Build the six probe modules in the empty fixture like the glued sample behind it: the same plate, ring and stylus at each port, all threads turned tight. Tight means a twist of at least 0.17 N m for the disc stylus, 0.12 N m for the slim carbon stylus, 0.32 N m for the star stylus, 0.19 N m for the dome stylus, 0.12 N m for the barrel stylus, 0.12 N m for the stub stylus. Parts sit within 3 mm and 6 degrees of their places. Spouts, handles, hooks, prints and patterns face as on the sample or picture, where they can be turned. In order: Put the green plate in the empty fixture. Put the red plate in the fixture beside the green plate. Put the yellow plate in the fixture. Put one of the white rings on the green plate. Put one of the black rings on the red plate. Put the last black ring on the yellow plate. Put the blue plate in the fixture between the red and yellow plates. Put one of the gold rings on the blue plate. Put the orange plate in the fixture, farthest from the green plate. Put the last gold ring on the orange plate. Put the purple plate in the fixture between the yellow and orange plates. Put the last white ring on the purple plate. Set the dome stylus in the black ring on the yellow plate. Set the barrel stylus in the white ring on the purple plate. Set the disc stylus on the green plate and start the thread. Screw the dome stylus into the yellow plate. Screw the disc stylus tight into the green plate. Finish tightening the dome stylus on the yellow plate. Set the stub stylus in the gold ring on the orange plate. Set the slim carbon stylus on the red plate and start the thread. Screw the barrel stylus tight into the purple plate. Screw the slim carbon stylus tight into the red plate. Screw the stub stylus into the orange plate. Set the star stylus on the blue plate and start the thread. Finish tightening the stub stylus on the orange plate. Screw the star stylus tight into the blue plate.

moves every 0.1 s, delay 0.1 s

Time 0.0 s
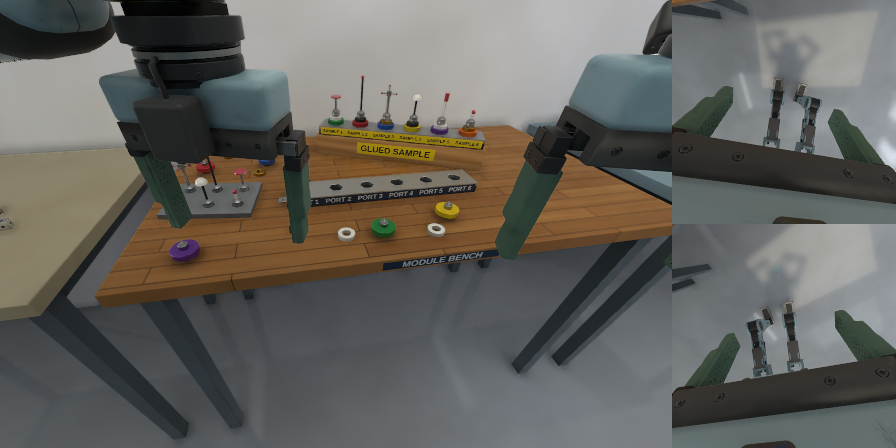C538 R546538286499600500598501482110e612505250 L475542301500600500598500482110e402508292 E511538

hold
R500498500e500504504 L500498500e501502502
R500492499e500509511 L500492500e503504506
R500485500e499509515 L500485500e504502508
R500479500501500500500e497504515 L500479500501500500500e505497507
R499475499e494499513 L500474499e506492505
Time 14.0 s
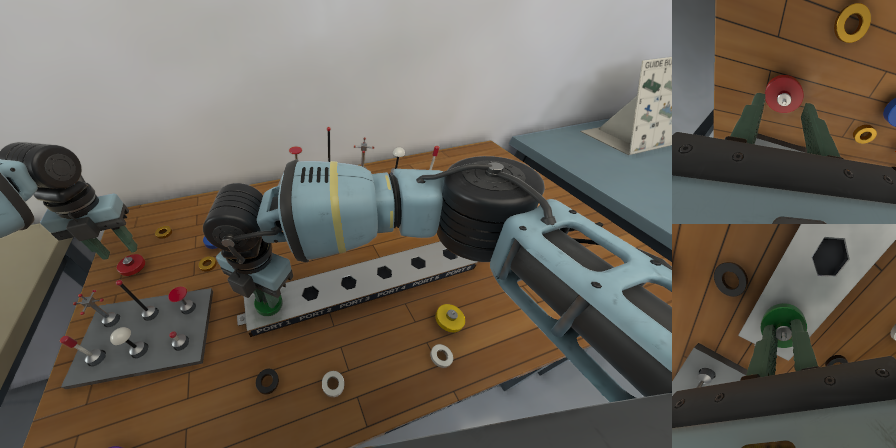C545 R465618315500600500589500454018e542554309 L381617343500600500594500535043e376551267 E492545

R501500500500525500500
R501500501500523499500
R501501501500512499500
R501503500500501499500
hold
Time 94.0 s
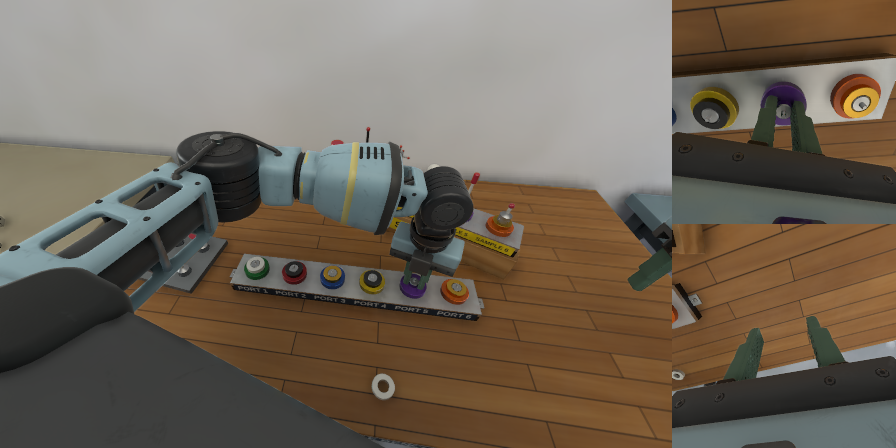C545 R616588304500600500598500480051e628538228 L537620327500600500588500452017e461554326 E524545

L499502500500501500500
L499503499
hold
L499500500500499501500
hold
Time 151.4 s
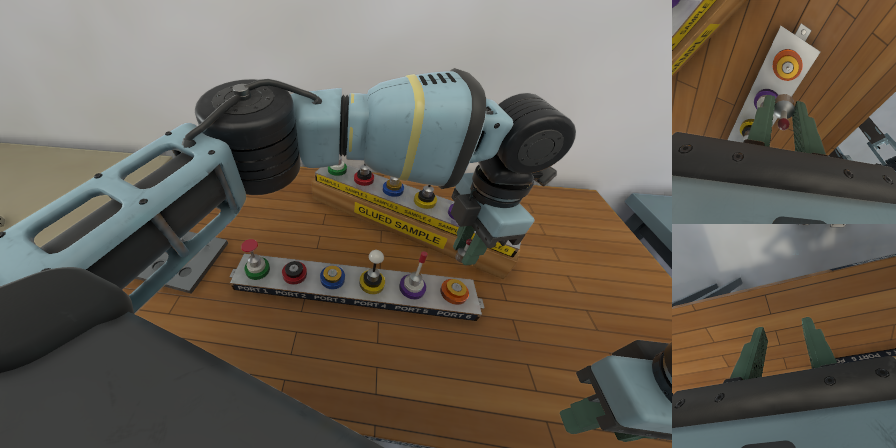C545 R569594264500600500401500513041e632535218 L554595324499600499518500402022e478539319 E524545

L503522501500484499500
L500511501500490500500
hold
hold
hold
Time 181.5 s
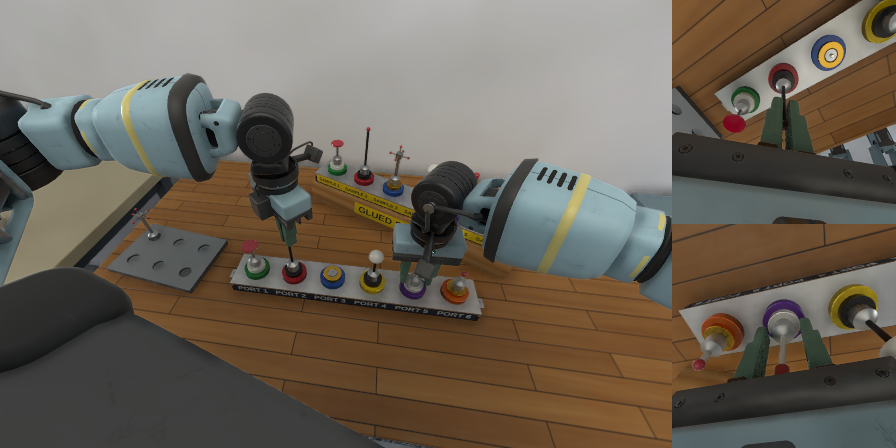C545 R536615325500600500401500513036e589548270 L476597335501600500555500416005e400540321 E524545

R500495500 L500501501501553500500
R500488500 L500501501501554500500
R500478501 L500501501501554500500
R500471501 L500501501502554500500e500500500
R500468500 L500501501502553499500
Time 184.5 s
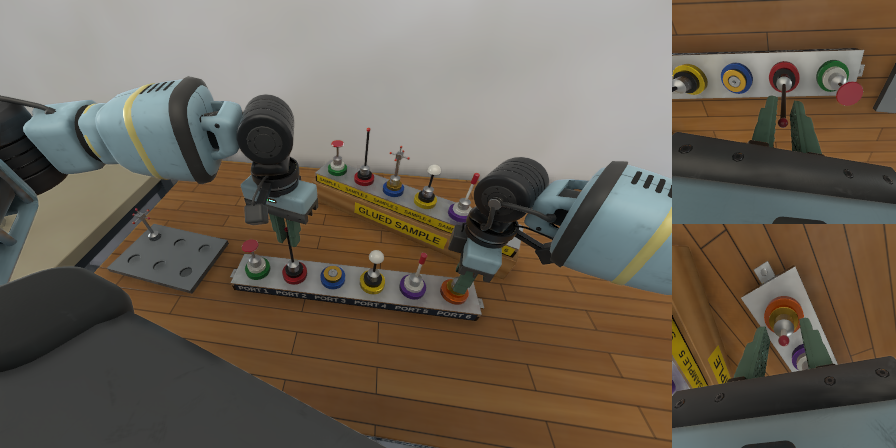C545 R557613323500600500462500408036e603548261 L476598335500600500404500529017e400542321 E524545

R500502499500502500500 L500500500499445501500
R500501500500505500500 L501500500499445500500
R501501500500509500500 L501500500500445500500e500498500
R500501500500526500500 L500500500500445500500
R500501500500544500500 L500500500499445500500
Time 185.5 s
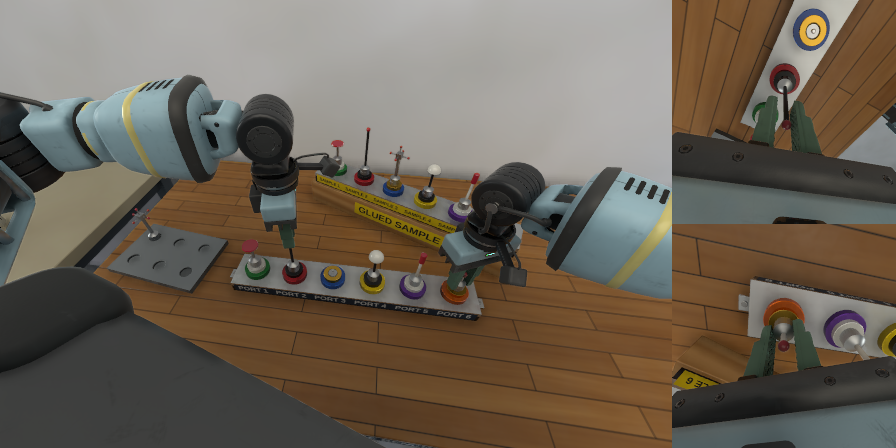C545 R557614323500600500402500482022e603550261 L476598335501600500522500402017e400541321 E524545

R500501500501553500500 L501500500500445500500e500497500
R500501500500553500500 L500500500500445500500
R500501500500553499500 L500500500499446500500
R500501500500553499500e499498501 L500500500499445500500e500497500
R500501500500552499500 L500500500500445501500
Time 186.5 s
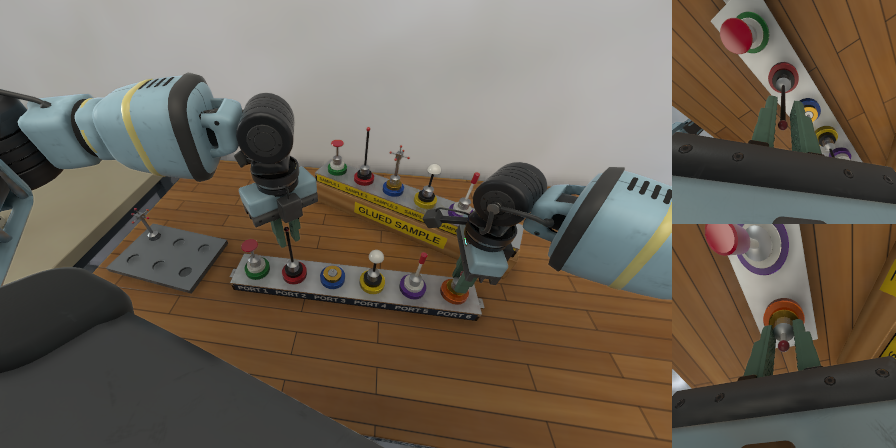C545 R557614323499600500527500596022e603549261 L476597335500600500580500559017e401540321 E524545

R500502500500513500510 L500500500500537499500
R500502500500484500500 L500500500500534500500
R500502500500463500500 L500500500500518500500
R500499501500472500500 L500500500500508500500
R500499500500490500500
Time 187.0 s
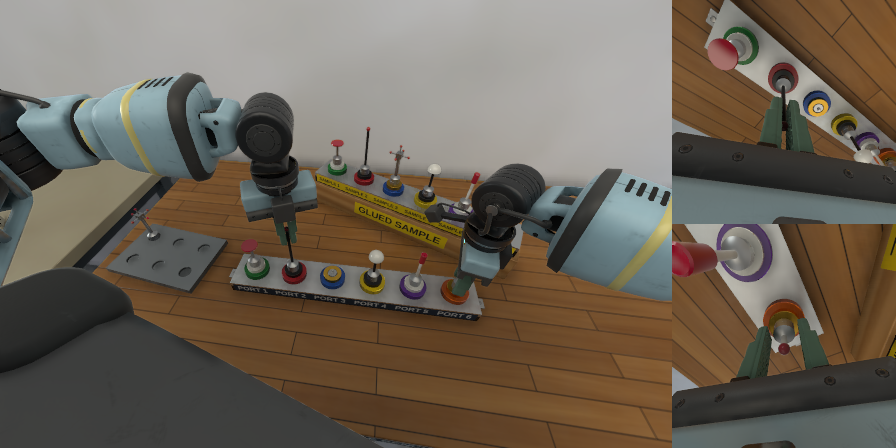C545 R557614323500600500530500595032e603550261 L476597335500600500596500528006e400540321 E524545

R500500500500498500500
hold
R500500500
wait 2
R500500500500478500500e499496500 L500500500500505500500
R500500500499459500500 L500500500500509500500
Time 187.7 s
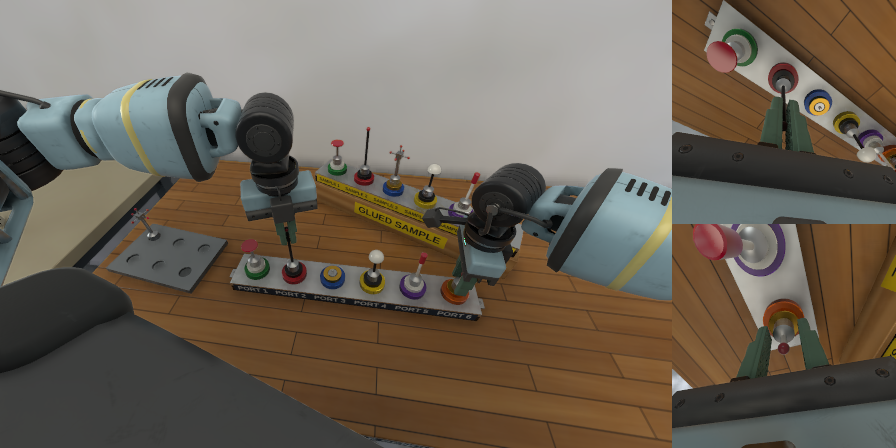C545 R557614323500600500521500598032e603550261 L476597335500600500597500526006e400540321 E524545

R500500500499470500500 L500500500500507500500
hold
hold
hold
R500500500500478501500 L500500500500501500534
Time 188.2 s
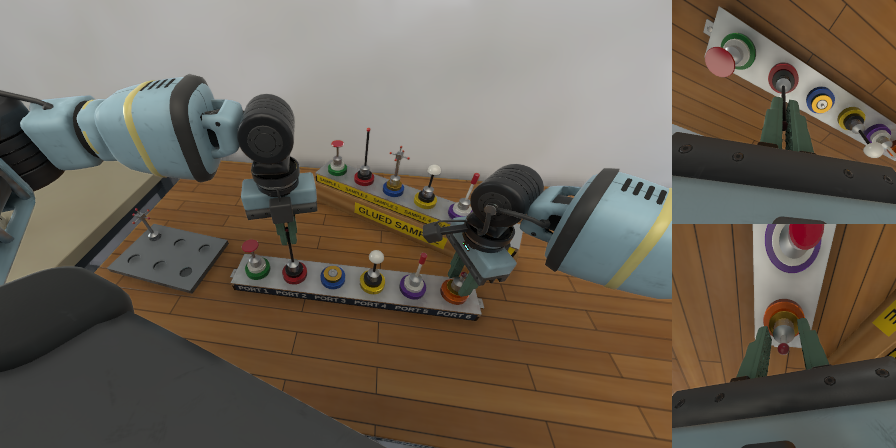C545 R557615323500600500481500598032e603549262 L476598335500600500598500518006e400540321 E524545

R500500500500455501500
R500500500500448500500
R500500500500447500500 L500499500
R500500500499447500500 L500493500
R500500500499447500500 L500483500
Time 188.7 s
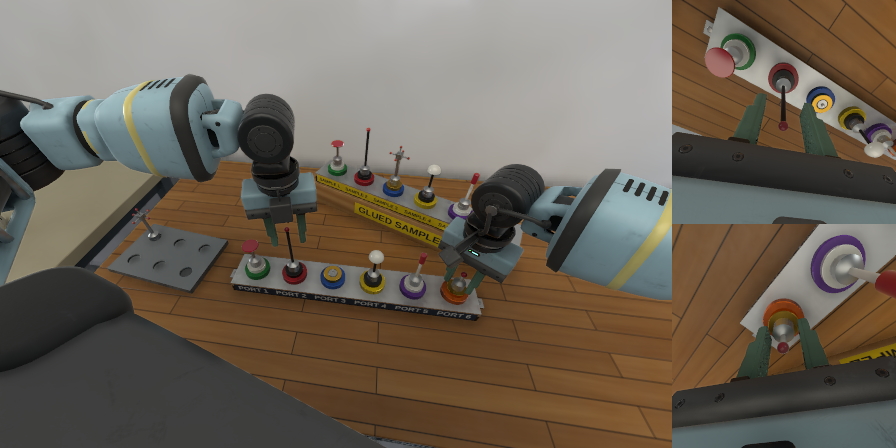C545 R557615323500600500420500560032e603550261 L476598335500600500599500517040e400540321 E524545

R500500500500447501500 L497470501501499500500
R500500500500448501500 L491463503500498500511e494484495
R500500500499448500500 L475474508500497500500e480490488
R500500500499447500500 L459491513500496500500e467502481
R499500501500447501500 L451504516500496500500e463508477
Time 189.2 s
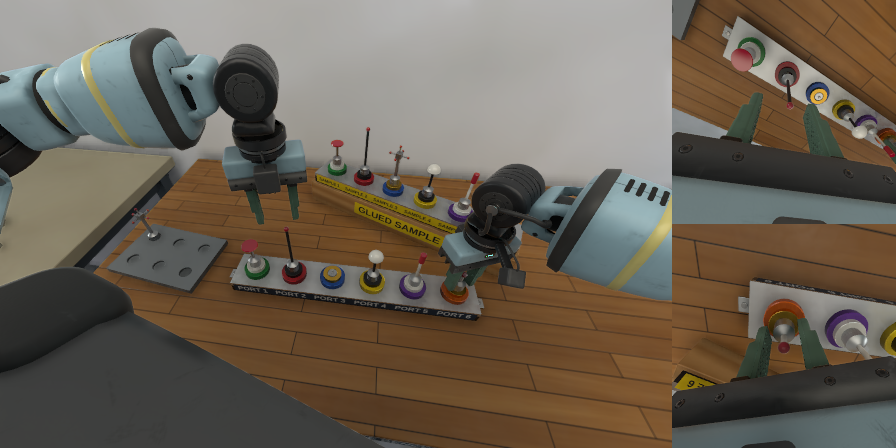C545 R557615323500600500406500465032e602550261 L470583337500600500598500520051e396534318 E524545

R499500500500448501500 L450510516500496500500
R501501500499447500500 L451511516500496500500
R501500500499447500500 L451511516500496501500
R500500500500448500500e500496500 L451511517500496501500
R500500500500447501500 L450511517500496500500
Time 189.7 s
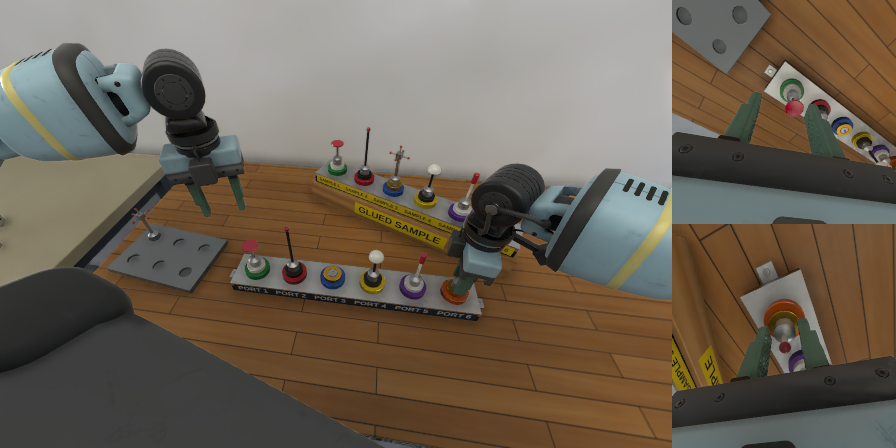C545 R557615323500600500479500402032e603550261 L443588345500600500596500527051e378540305 E524545

R500500500499447500500 L451511516500496500500
R500501500499448500500 L451511516501495500500
R500500500499447501500 L451511517501495500500
R500500500499447501500 L451511517500496501500
R500500500500447500500 L451512516500496501500
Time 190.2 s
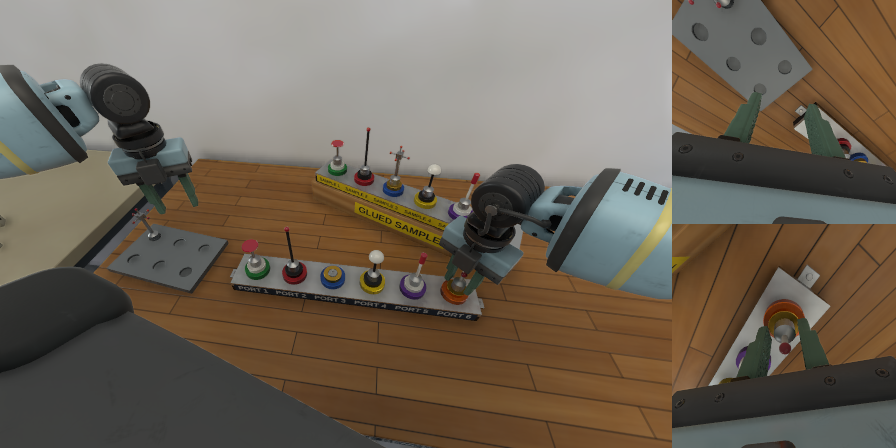C545 R557615323500600500571500430032e603549261 L416594354501600500593499535051e369544294 E524545

R500500500500451500500 L452511516501496500500
R500500500500466500500 L453510516501496500500
R500500500500486500468 L457509515500496500500
R500501500500516500500 L468508511500496501500
R500501500500537500500e499497501 L481505507501496501500
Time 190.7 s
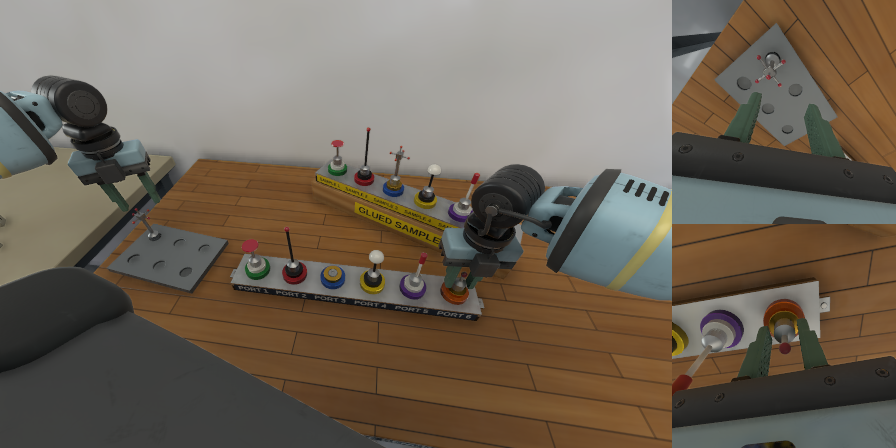C545 R557615323500600500600500493023e603549261 L390600363501600500591500542051e366545290 E524545

R500501500500529500500 L491502503
L497500501500499500500
L500500500
R500501500500500500500
hold
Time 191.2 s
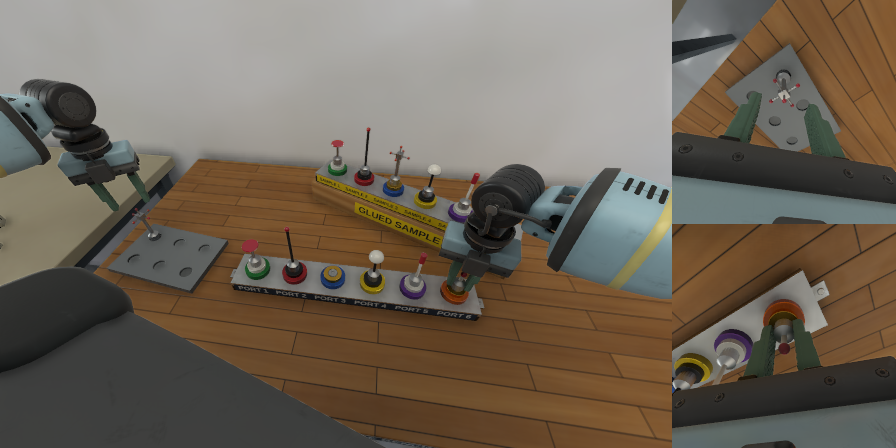C545 R557615323500600500591500458022e603549261 L384601365500600500589500546051e366546290 E524545

hold
R500501500500522500500 L500507500
R500501500500545500500 L500515500
R500501500500552499500 L500522500
R500501500500553499500 L500527500500499500500
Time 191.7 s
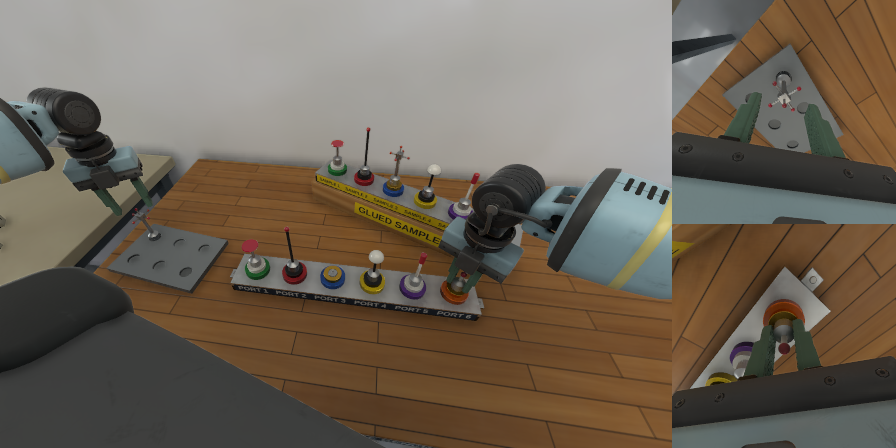C545 R557615323499600500565500424022e603549261 L384605364500600500589500546051e366546290 E524545

R500501500501553499500 L500523500
R500501500501552499500 L500514500500499500460
R500501500501552500500 L500507500500500500460
R500501500501553500500e500498500 L500502500500500500460
R500501500500554500500 L500500500500500500472
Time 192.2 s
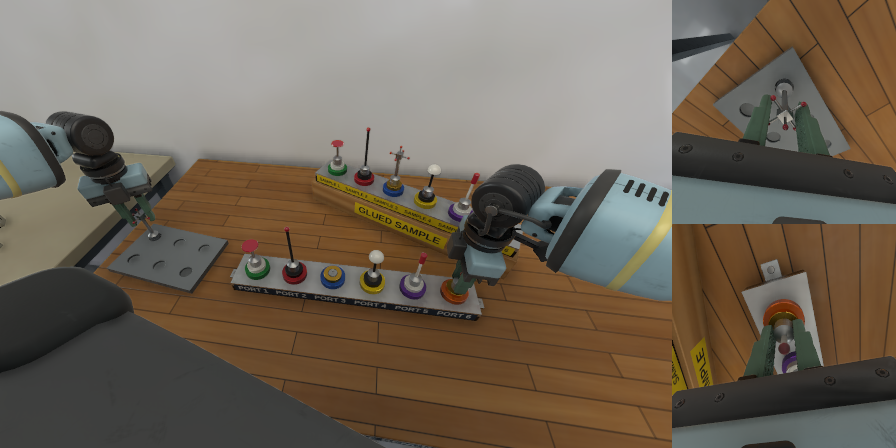C545 R557615323500600500471500404022e603550261 L384614364500600500588500547023e366547291 E524545

R500501501500553499500
R500501501500553499500
R500501500501552499500 L500498501
R500501500501553499500 L500492501
R500501500501553500500e501498500 L500483500
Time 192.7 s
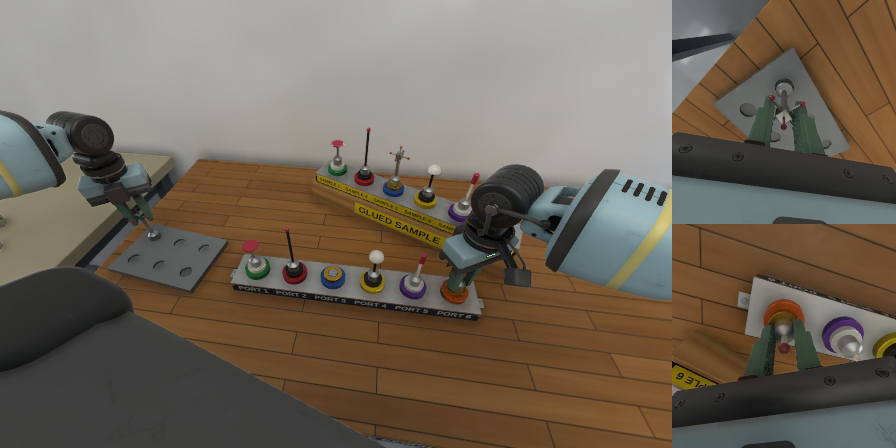C545 R557615323500600500404500474022e603550261 L384614364500600500588500547021e366547291 E524545

R500501500501552500500 L500469500
R500501500500553499500 L500457500
R501501501500553499500 L500449500500501500500
R501501500500553499500 L501447499
R501501500501553500500 L508449497
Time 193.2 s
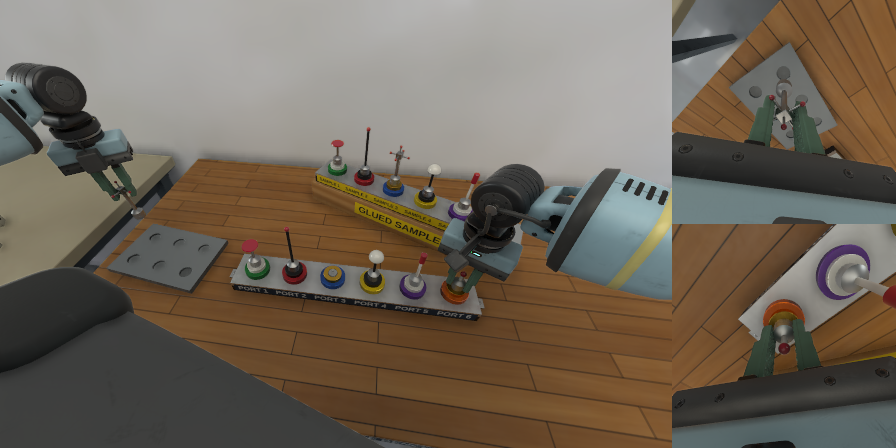C545 R557615323500600500426500567022e603549261 L384592364500600500589500546021e366545290 E524545

R501501500501553500500 L517453495e505491508
R501501500500552499500e500499499 L530463491e505490507
R500501500500553499500 L542474488500501500500
R500501500500553499500 L548486486
R500501500500550500500 L552492485499501500500
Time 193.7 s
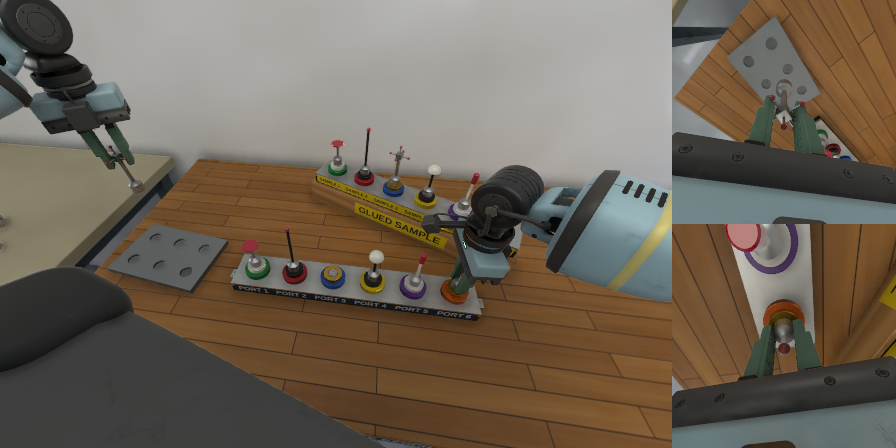C545 R557615323500600501517499599022e603550261 L399572360500600501589500546021e368541293 E524545

R500501500500534500500e500498501 L552497485
R500501500500514500510 L552499485e510493515
R500501500499485500500 L551499485
R500500500499459500500 L551498485
R500500500500449500500 L551499485
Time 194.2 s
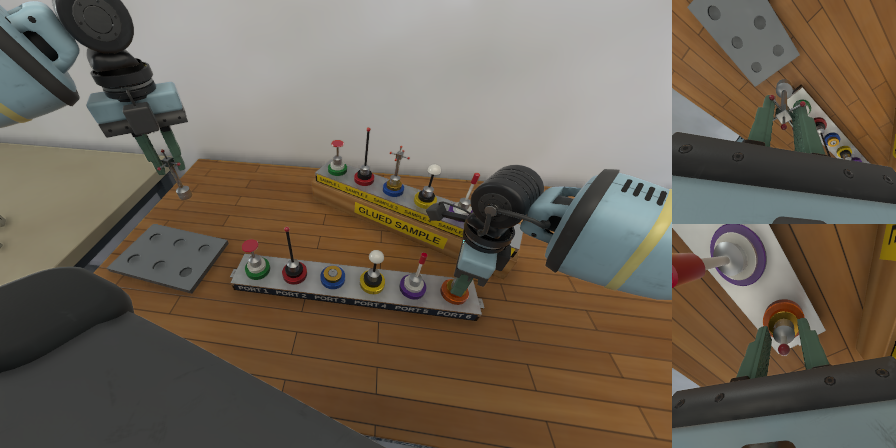C545 R557615323500600500537500593032e603549261 L428570352500600500589500545021e374538300 E524545

R500499500500447501500 L552499485
R500500500499447501500 L552499485499501500500e524488521
R501500500500448500500 L551498485
R500500500500448500500 L551498485
R500500500499448500500 L551499485
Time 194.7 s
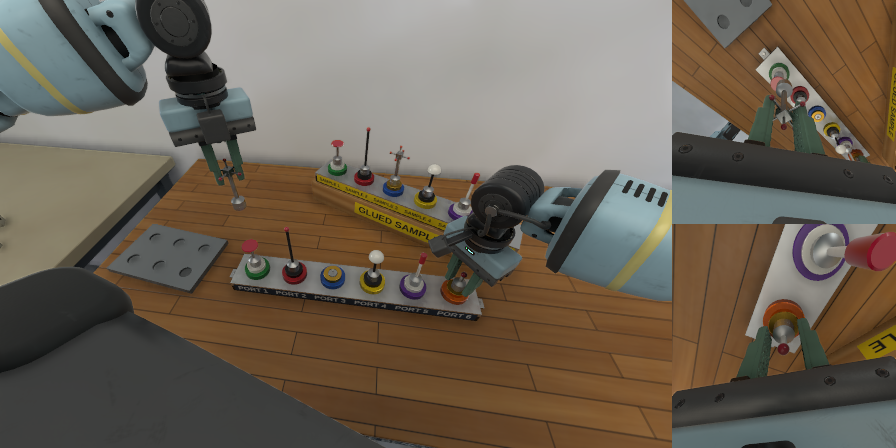C545 R557615323500600500442500582032e603550261 L457569343499600500590501545021e387533312 E524545

R500500500499447501500 L552499485500501499500
R500500500500447501500 L552499485e539490518
R500500500500447500500 L552500485500501500500e542488516
R500500500500447500500 L549503485
R500500500499447501500 L541519488
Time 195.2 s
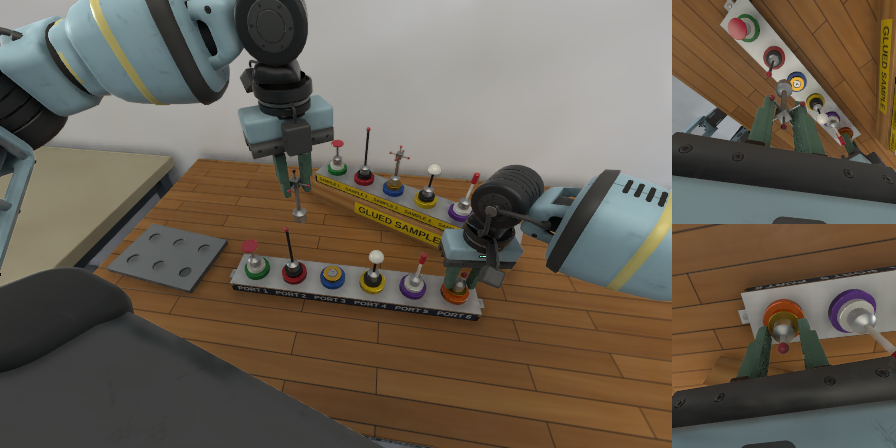C545 R557615323500600500400500495032e603550261 L485569335500600500590500543021e408527322 E524545

R500499500499447501500e499496500 L530535492
R499500500500447500500 L516545496
R500499501500447500500 L505545499
R500501500499447500500 L500536500
R500499500499451501500 L499522500500501499500
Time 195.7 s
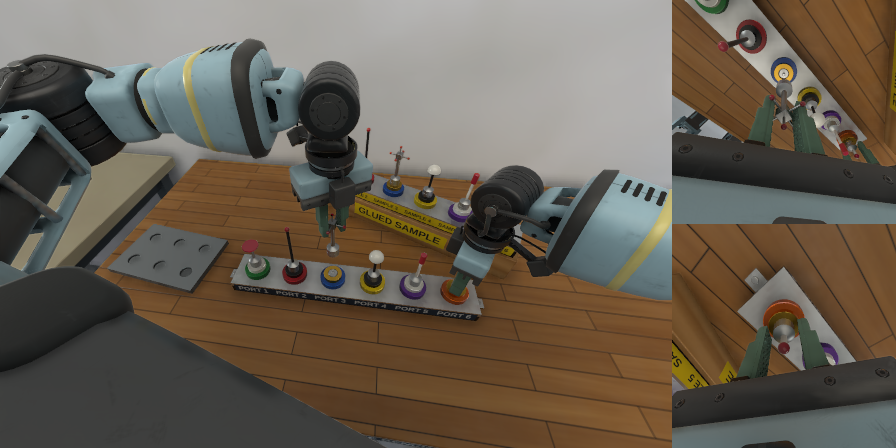C545 R557615323500600500451500413032e603549261 L497590332500600500590500543021e420534327 E524545

R500500500500470501500 L500510500
R500501500500489500500
R500500500
hold
R500500500500497500500 L499501500
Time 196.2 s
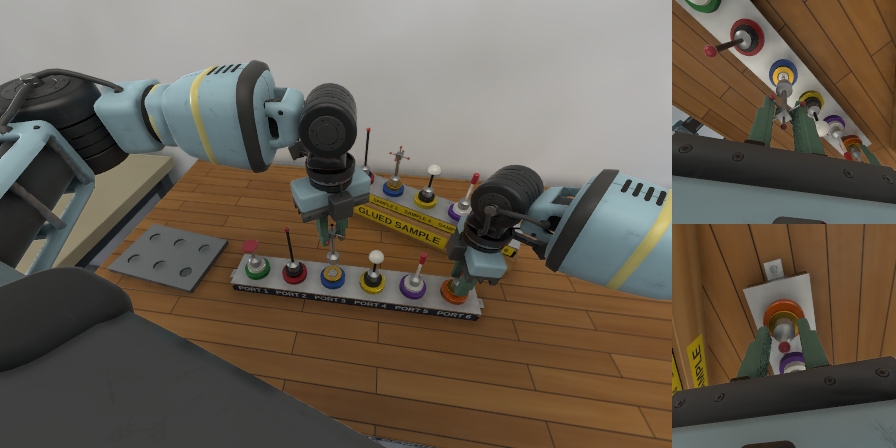C545 R557615323500600500487500401032e603550262 L497593332500600500591500542021e420537328 E524545

R500500500500478500500 L499505500
R500500500500458500500 L500511500
R500500500499449501500 L500515500
R500500500499447501500 L500516500
R500500500500447500500 L499513500e500502500
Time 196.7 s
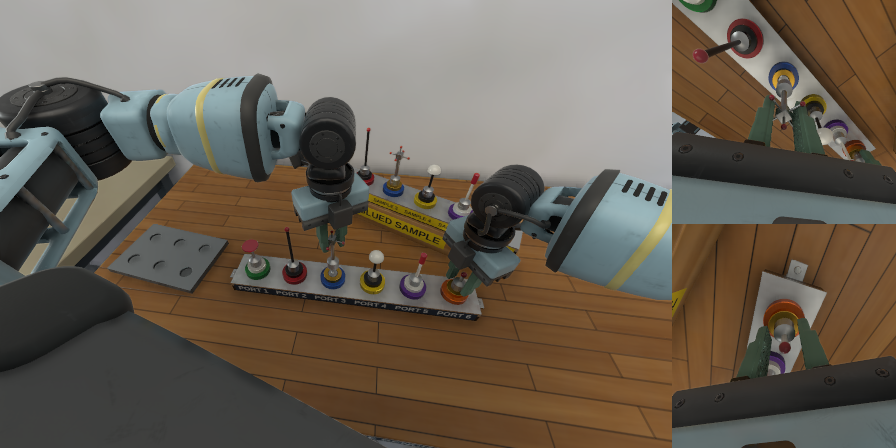C545 R557615323500600500547500412032e603550261 L496599332500600500591500542021e419540328 E524545

R500500500500447500500 L500509500
R500500500499447500500 L500506500
R500500500499450500500 L500506500500501500500
R500500500499466500500 L500504500500504500500
R500500500500487500468 L500502500500510500500
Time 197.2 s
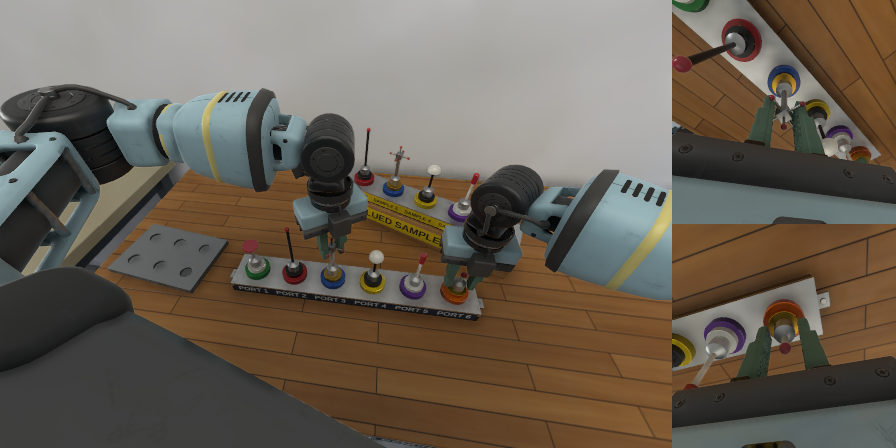C545 R557615323500600500599500487032e603550261 L496603332500600500591500541021e420541328 E524545

R500500500500515500500 L500501500501527500500
R500500500500540500500e501497500 L500501501501544500500
R500500500501551500500 L500501501500552500500e499500500
R500500500501553500500 L500501501500553500500
R500500500500553500500 L500501501501553500500
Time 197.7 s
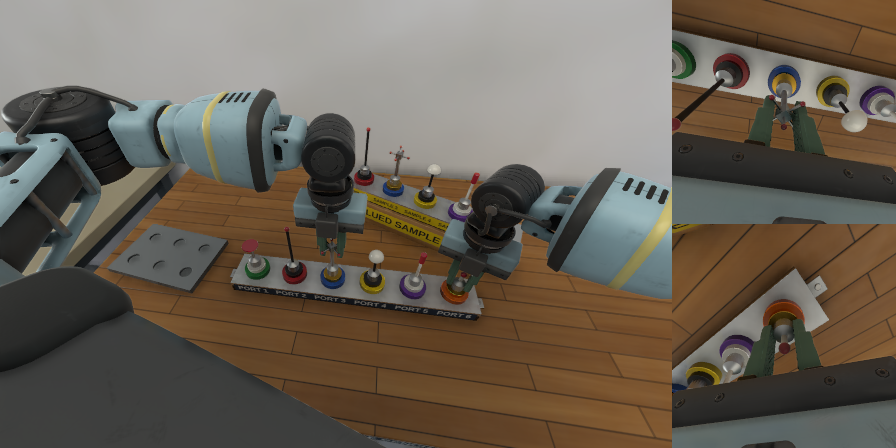C545 R557615323500600500579500438022e603549262 L496603332500600500596500474021e420542328 E524545

R500501500500552500500 L500501501501552500500e498500500
R500500500501553499500 L499501501500553499500
R500501500501553499500 L500501501500553500500
R500501501500553500500 L500501501501553500500e500499500
R500501501500553500500 L500501501501553500500
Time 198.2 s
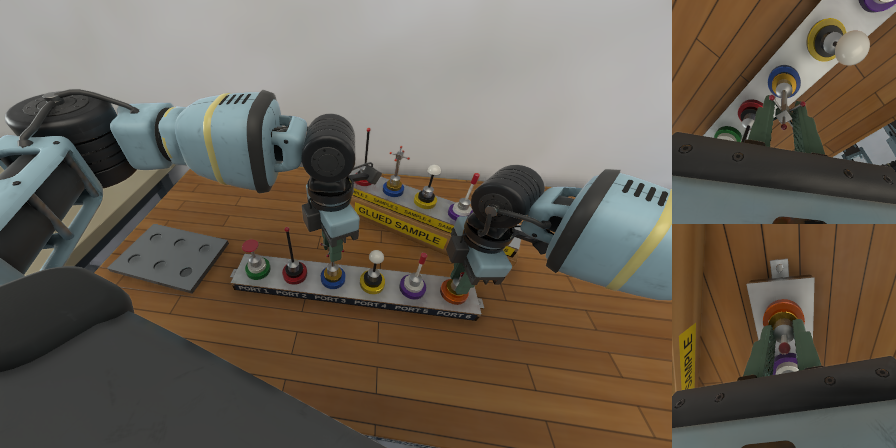C545 R557615323500600500490500400022e603550261 L496603332500600500530500404021e420543328 E524545

R500501501501553499500 L500500501501553500500
R500501501501553499500e500497501 L500500501501553500500e500500500
R500501501501553499500 L500500501500553500500
R500501501501553499500 L500500501501553500500
R500501501501553499500 L500500501501553500500e500499500
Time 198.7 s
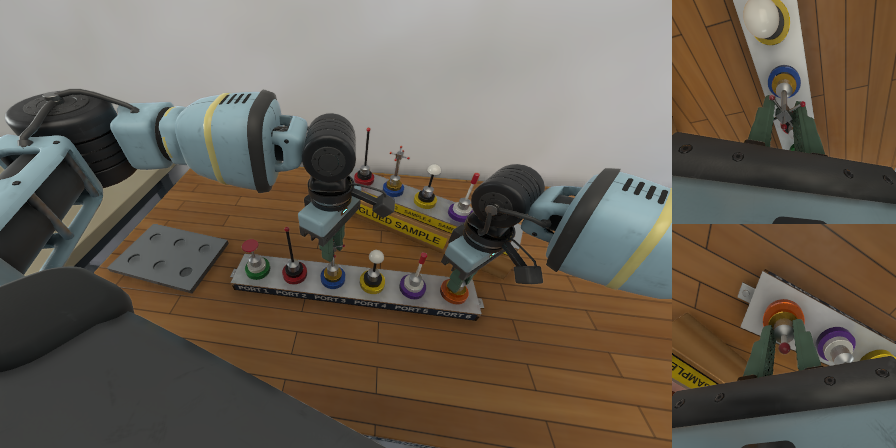C545 R557615323500600500411500455022e603549262 L496603332500600500436500424021e420542328 E524545

R501501500501553499500 L500500501501553500500
R501501500501553499500 L500500501501553500500
R501501501500552499500 L500500501501552500500e500499500
R501501501500553499500 L500500501501552500500
R501501500500553499500 L500500501501552500500
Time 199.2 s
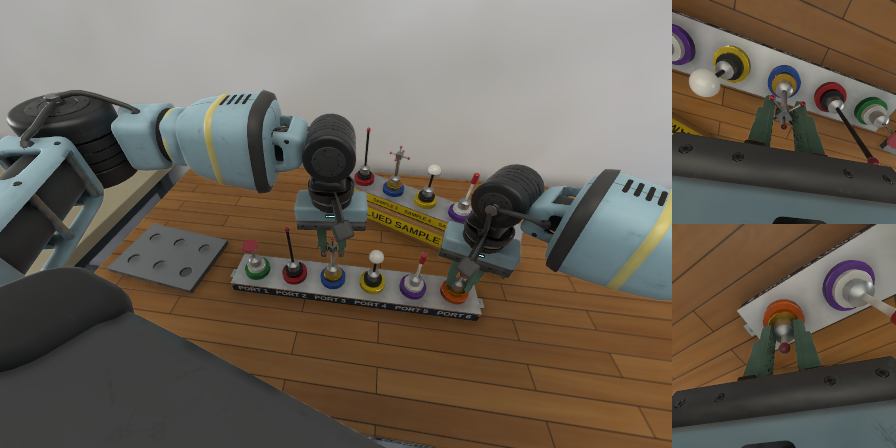C545 R557615323500600500414500551022e603550261 L496603332500600500401500513021e420543328 E524545

R501501500501553499500e501498500 L500500501501554500500e500499500
R501501500500553499500 L500500501501553499500
R501501500500553499500 L500500500501552499500
R500501500500553499500 L500500500501550500500e500498500
R500501500500552499500 L500500501501535500500
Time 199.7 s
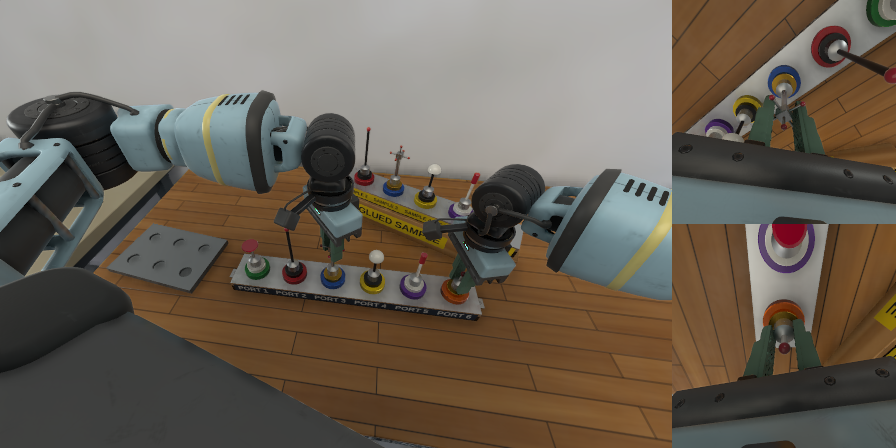C545 R557615323500600500497500600022e603549261 L496603332500600500457500591021e420543328 E524545

R500501500500548500500 L500500501501517500500
R500501500500531500500 L500500501501506500500
hold
hold
hold
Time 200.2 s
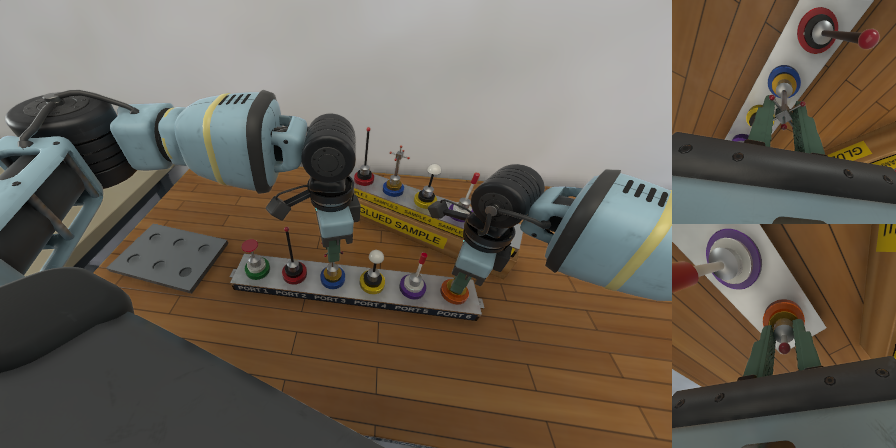C545 R557615323500600500552500586022e603550261 L496603332500600500481500598021e420543328 E524545

R500501500500504500500 L500500501500500500535
R500501500500504500510
R500501500499483500500
R500500500499459500500
R500499500500449501500e500496500
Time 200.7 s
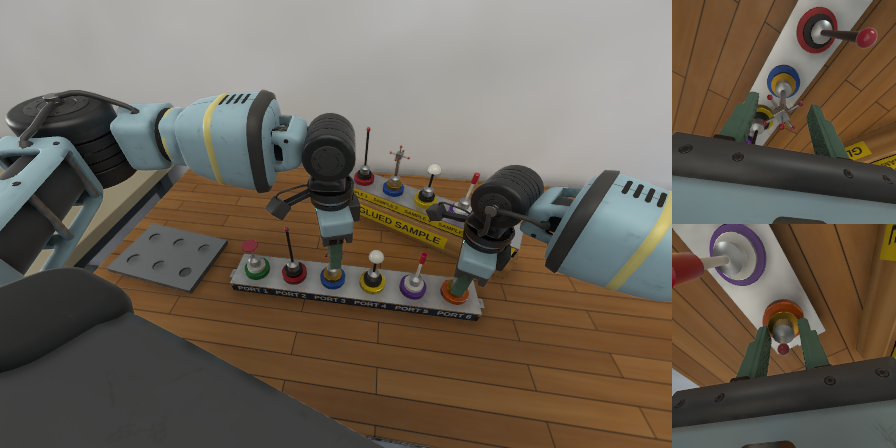C545 R557615323500600500537500593032e603550261 L496603332500600500481500598056e420543328 E524545

R500500500500447501500 L500500499501496500500
R500500500500447500500 L500500499500477500500
R500500500499447500500 L500501500499457500500
R500499500499448500500 L500500501500447500500e500498500
R500500500500448500500 L500500500500446501500
